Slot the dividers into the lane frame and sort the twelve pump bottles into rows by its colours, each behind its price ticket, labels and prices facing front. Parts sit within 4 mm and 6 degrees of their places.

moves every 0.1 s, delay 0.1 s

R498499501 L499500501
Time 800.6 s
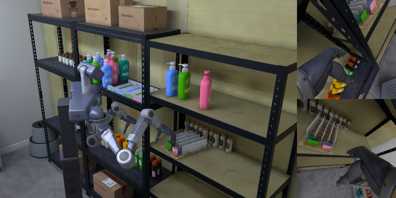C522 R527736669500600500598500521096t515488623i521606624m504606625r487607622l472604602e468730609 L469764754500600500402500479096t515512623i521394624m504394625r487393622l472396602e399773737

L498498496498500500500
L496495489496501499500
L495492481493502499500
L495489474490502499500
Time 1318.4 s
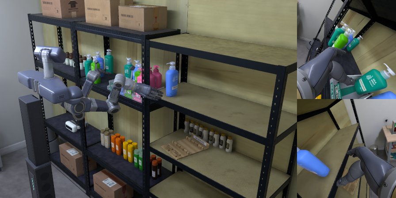C522 R510660693562548562571500429096t515488623i521605625m504607625r487607622l472605602e438697722 L410666828565523572574500433096t513505624i522390622m504386624r487387620l471394601e370726760

L455495522499483499500
L456496522500483499500
L455496522500482500500
L455495522500482500500
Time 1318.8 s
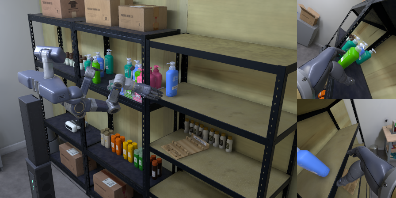C522 R510660693562548562571500429096t515488623i521605625m504607625r487607622l472605602e438697722 L390664838544524587589499455096t513505624i522390622m504386624r487387620l471394601e370725766

L455495522500483500500
L455496522501483500500e499495515
Re498499503 L455496523501482500500
L456496523501483500500
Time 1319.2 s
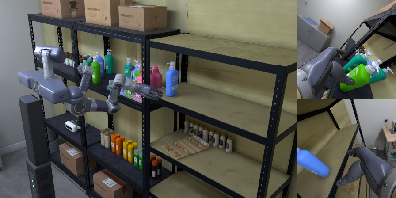C522 R510660693562548562571500429096t515488623i521605625m504607625r487607622l472605602e438696723 L370662849519524595598499480096t513505624i522390622m504386624r487387620l471394601e369723773

L458496521501484500500
L462496519501485501500
L467496516501487501500
L472497513501490500500
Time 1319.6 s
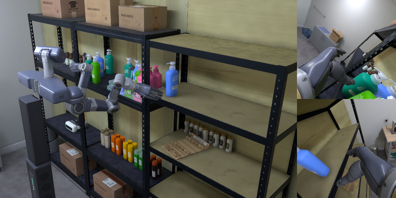C522 R510660693562548562571500429096t515488623i521605625m504607625r487607622l472605602e438696723 L351660859496523597600500504096t513505624i522390622m504386624r487387620l471394601e367720782

L479498510501492500500
L484498507501494500500
L491499503
L496500500500499500500
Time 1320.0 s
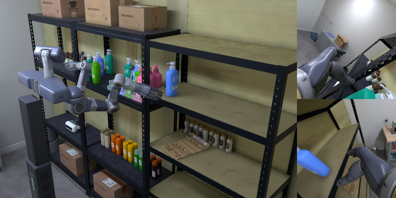C522 R510660693562548562571500429096t515488623i521605625m504607625r487607622l472605602e438696723 L343660863485521597599500515096t513505624i522390622m504386624r487387620l471394601e365719785

L499500499
hold
hold
hold
hold
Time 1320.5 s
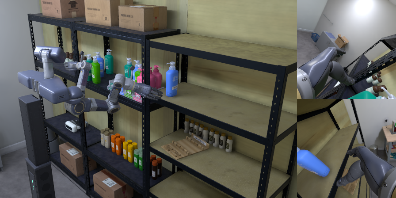C522 R510660693562548562571500429096t515488623i521605625m504607625r487607622l472605602e438696723 L343660864484522596599500516096t513505624i522390622m504386624r487387620l471394601e365719785

L500500499
hold
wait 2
B500501500
B500506500
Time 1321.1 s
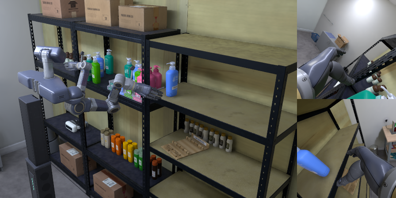C522 R510660693562548562571500429096t515488623i521605625m504607625r487607622l472605602e438696723 L343660863484521596599500516096t513505624i522390622m504386624r487387620l471394601e365719785

B500515500
B500525500
B500535500
B499543500
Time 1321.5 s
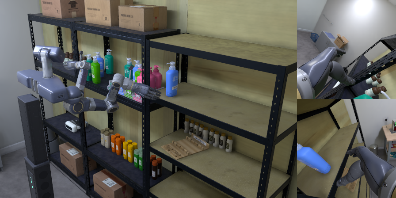C522 R504660699562548562571501429096t515488623i521605625m504607625r487607622l472605602e431696731 L337659870484521596599501516096t513505624i522390622m504386624r487387620l471394601e358719793

B499549500
B500554501
B500557501
B499559500
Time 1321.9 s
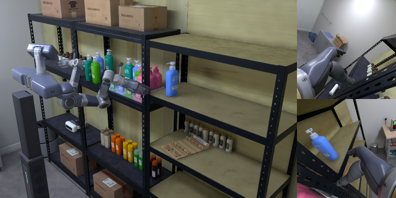C522 R487659718562548562571500429096t515488623i521605625m504607625r487607622l472605602e415696748 L319660889484522596599500516096t513505624i522390622m504386624r487387620l471394601e342719810

B499561500
B499561500
B500558500
B500554500
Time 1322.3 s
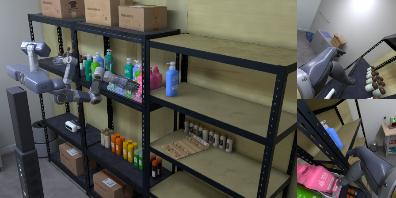C522 R468659738562548562571500429096t515488623i521605625m504607625r487607622l472605602e396696768 L301660909484522596599500516096t513505624i522390622m504386624r487387620l471394601e324719830

B500549500
B499543500
B499536500
B500527500
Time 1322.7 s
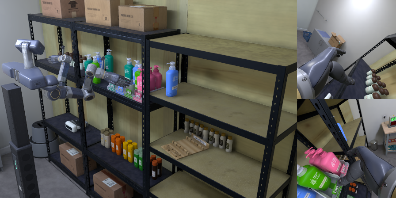C522 R455659753562548562571500429096t515488623i521605625m504607625r487607622l472605602e383696782 L287660924484522596599500516096t513505624i522390622m504386624r487387620l471394601e311719845

B500517500
B500508500
hold
hold
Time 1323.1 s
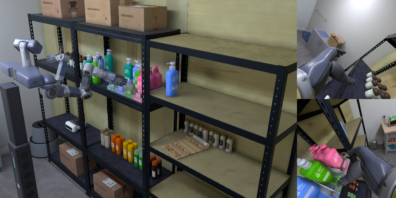C522 R451659756562548562571500429096t515488623i521605625m504607625r487607622l472605602e380696786 L284660927484522596599500516096t513505624i522390622m504386624r487387620l471394601e307719848

hold
hold
hold
hold
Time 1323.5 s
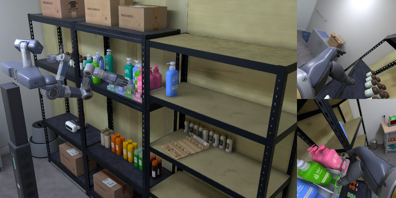C522 R452660756562548562571500429096t515488623i521605625m504607625r487607622l472605602e380696786 L285660926484521596599500516096t513505624i522390622m504386624r487387620l471394601e307719848

hold
hold
hold
hold
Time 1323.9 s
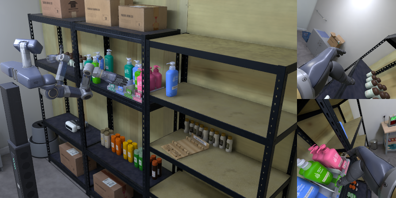C522 R452660756562548562571500429096t515488623i521605625m504607625r487607622l472605602e380696786 L285660927484522596599500516096t513505624i522390622m504386624r487387620l471394601e307719848

hold
hold
hold
hold
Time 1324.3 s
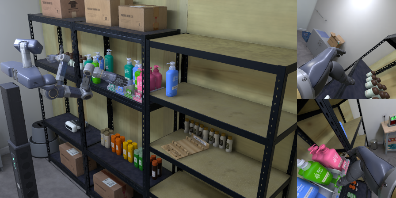C522 R452660756562548562571500429096t515488623i521605625m504607625r487607622l472605602e380696786 L285660926484522596599500516096t513505624i522390622m504386624r487387620l471394601e307719848

hold
hold
hold
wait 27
R495500506501497500500t500511502i500494501m500493501r500494500l500495503 L494500495500499500500
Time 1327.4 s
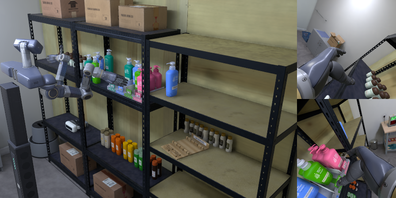C522 R452660756562548562571500429096t515488623i521605625m504607625r487607622l472605602e380696786 L285660926484522596599500516096t513505624i522390622m504386624r487387620l471394601e307719848

R490501514502494500500i500488501m500487501r500488500l500491505 L489500491500498500500
R486502521502491500500m500487500 L486499488500498500500
R483502527502488500500t500505500m500496500r500496500l500497502 L485499488499497500500
R480503533503486500500i500500499m500497500r500497500l500497501 L486500489
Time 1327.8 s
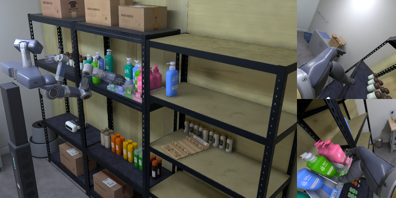C522 R447661766553546571580502439079t515499625i521592626m504594625r487596622l472597606e376696789 L280660922481522596598501519096t513505624i522390622m504386624r487387620l471394601e307721848

R478504538504484500500t500504500 L489500491500498499500
R478504540504483500500t500512501i500495501m500494500 L494500495
R478504540504483500500t500500499i501500500m500499500
R478504540503482499500t500497500i500501500
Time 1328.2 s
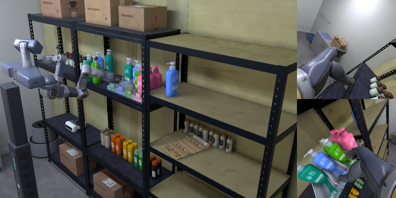C522 R437662784533541585592505461068t515507625i521590626m504591626r487594622l473591608e368698794 L277660920480522595598500521096t513505624i522390622m504386624r487387620l471394601e306721847

R478504539503482499500
R478503539504483499500t500497500
R478504540504483499500
R478504540503483499500e478503509 L498499499
